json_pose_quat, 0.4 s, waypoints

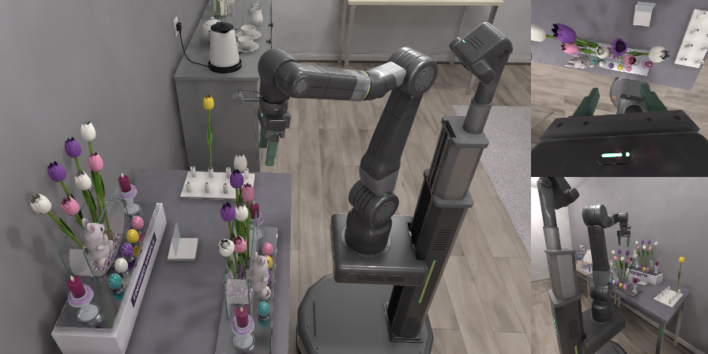R 387 133 450, 13 9 -99, 25 -97 -6, 75. Base. Camera 329 1035 1123, 5 -77 -64, -100 -6 -1
{"arm": {"position": [0.387, 0.133, 0.450], "rotation": [0.039, -0.989, -0.123, -0.069], "gripper": 0.075}, "base": [0.000, 0.000, 0.000]}

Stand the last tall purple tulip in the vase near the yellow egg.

{"done": true}
